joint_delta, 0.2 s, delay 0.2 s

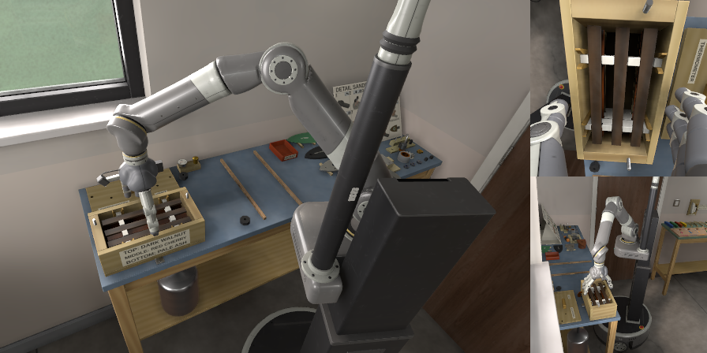R joints -58 42 24 84 -36 69 43, 229 597 135, -3 -2 -100, 92 38 -3, 150, tips 0 -90 177, 30 92 177, 0 84 179, -30 91 178. Torso joints 820. Base. Camera -500 416 866, 75 -17 -63, -13 -99 11

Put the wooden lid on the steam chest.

R500500500500500500500484t500516504i500484504m500488504r500485504 B500500500
